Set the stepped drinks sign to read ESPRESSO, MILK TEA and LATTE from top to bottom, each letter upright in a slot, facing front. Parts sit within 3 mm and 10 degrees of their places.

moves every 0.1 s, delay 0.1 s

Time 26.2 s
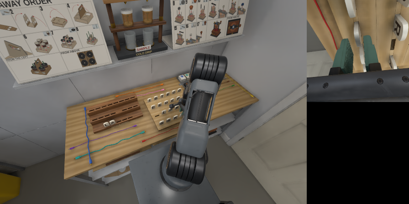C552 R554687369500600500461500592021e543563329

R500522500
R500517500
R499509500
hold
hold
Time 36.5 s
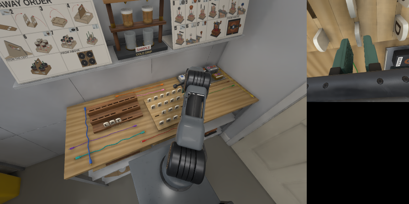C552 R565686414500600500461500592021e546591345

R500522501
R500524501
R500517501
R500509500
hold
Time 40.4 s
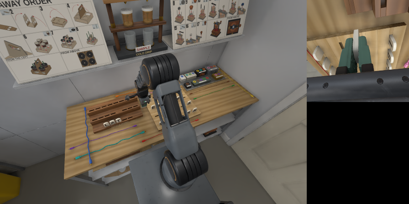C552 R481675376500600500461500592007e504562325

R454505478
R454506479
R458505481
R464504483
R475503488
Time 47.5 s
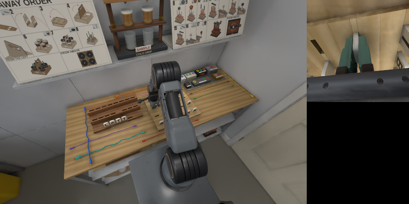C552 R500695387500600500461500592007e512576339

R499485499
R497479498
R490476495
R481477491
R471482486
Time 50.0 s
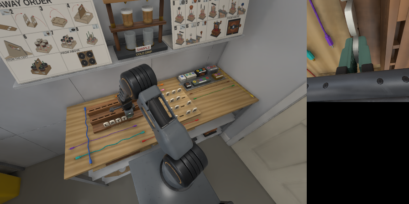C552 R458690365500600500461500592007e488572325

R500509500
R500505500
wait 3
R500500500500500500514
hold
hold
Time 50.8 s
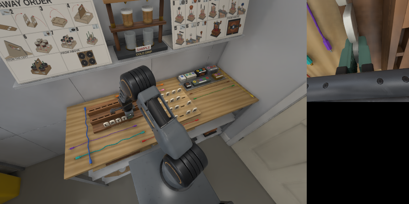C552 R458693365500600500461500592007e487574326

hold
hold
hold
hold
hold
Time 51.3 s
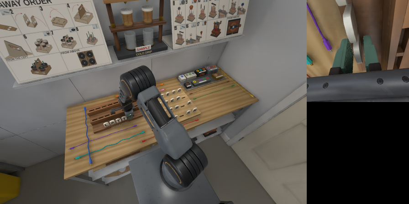C552 R458693365500600500461500592021e487574326

hold
R500497500
R501492501
R504486502
R509482504
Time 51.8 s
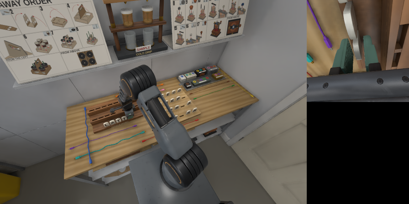C552 R459691365500600500461500592021e488573326

R519483509
R528485514
R537489518
R542493520
R545495522
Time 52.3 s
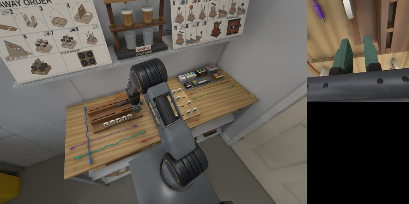C552 R473683372499600500461500592021e497567326

R545497522
R545498522500500499500
R545500522
R544502522
R544503522
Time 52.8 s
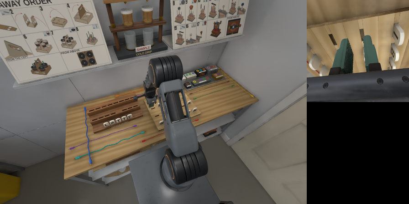C552 R498682384500600500461500592021e510566332

R544504522
R544506521
R540506519
R534505516
R523503511
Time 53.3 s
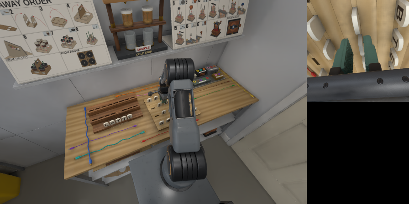C552 R523685396500600500461500592021e525573339

R514502507
R506501503
hold
R500500500
hold
R500502500
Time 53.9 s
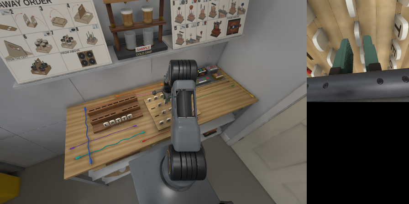C552 R526686398500600500461500592021e527574340

R499512500
R499521500
R499522501
R500517500
R500509500
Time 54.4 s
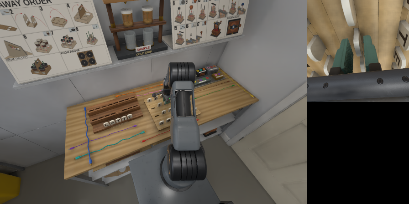C552 R526693398500600500461500592021e527579342

hold
hold
R500500500500500500479
hold
hold
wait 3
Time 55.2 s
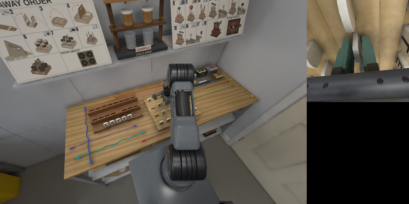C552 R526695398500600500461500592013e527581343

hold
hold
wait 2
R500496499
R500491499
R499482500
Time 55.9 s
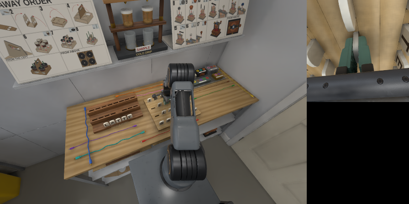C552 R526694398500600500461500592007e527580343

R497475499
R490470496
R481468494
R470473491
R461480487
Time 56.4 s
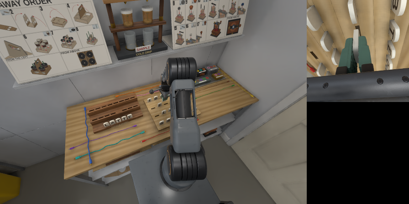C552 R520679396500600501461500592007e524571337

R455487484
R451491483
R450493483
R449493483
R450494482
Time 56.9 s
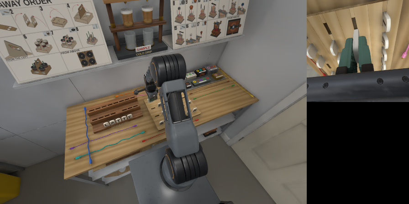C552 R494673387500600500461500592007e512564330

R450493482
R450493483
R449494483
R450495483
R450495483
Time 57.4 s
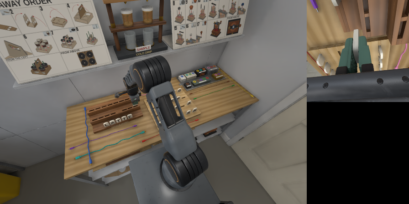C552 R466670377501600500461500592007e499563324

R450496483
R449497482
R449498482
R449499483
R450500483
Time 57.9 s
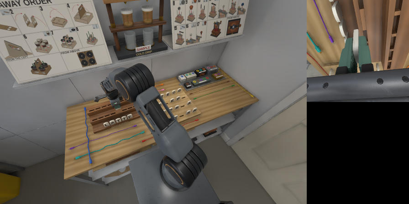C552 R438668368501600500461500592007e486567319

R450500482
R450501482
R451501483
R455501485
R462501487
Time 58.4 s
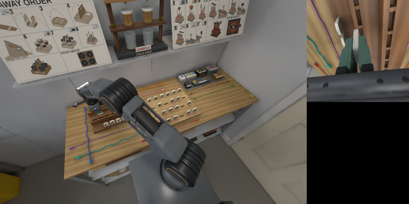C552 R411668358501600500461500592007e472578314

R473501490
R485501494
R494500498
R498500500
hold
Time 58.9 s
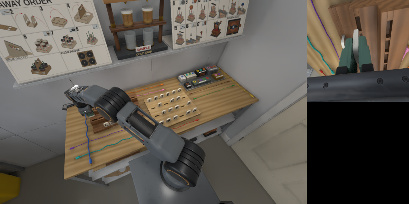C552 R400669354500600500461500592007e466587312

hold
R501509501
R501519502
R500524502
R500522501
R500518500
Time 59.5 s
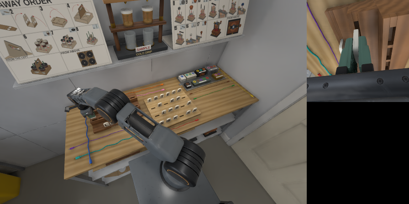C552 R400676355500600500461500592007e465591313

R500513500
R500510500
R500510500
R500506500
hold
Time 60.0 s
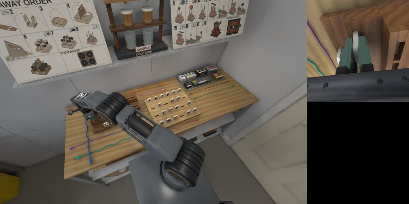C552 R400683355500600500461500592007e463596314

hold
hold
R501500500500500500514
hold
hold
hold
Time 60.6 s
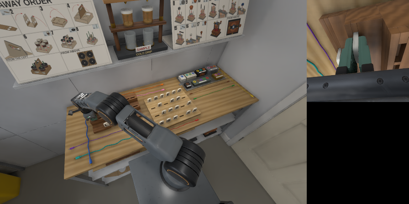C552 R400684355500600500461500592010e464595314

hold
hold
hold
hold
R500496500
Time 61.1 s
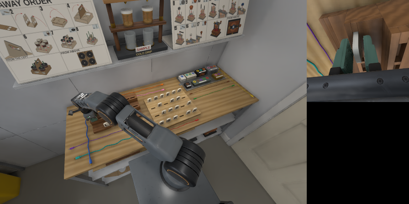C552 R400684355500600500461500592021e464595314

R500491500
R505486503
R512483506
R522482512
R532485517
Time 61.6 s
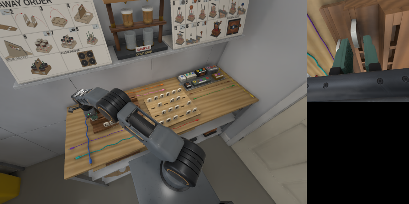C552 R404677357500600501461500592021e466590314

R541490522
R546494525
R548496526
R549497526
R549498526
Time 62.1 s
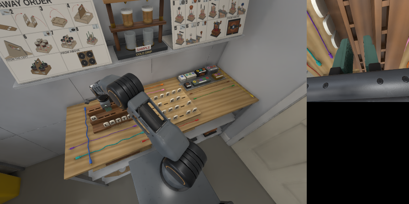C552 R427673369500600500461500592021e477577320

R549499526
R548500526
R548501525
R548502525
R548503526
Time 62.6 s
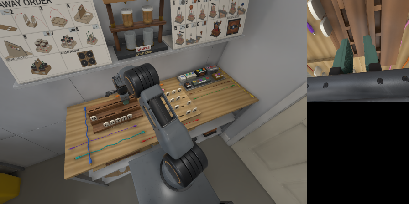C552 R454673384500600500461500592021e490572327

R548504526
R548506525
R546512524
R542518523
R537522520
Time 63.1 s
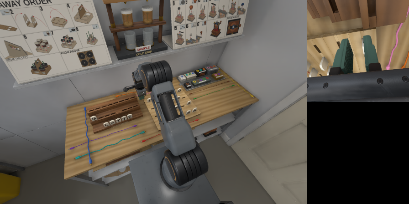C552 R480677397500600500461500592021e503574335

R530522516
R521516511
R513510507
R506505502
hold
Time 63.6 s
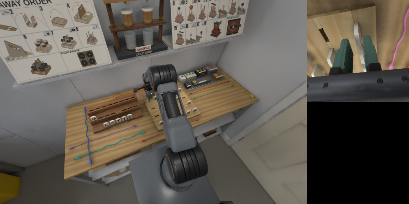C552 R493686404500600500461500592021e509581341

hold
hold
R500511501
R500521501
R500522500
R500517500
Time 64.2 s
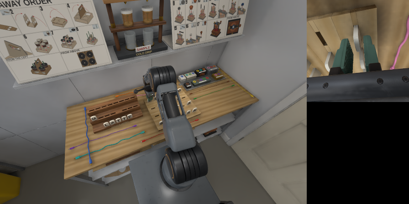C552 R493692404500600500461500592021e509586343

R500509500
hold
hold
R500500500500500500479
hold
hold
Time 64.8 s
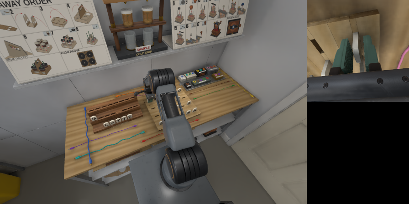C552 R493695404500600500461500592021e509588344

hold
hold
hold
hold
hold
R500496500
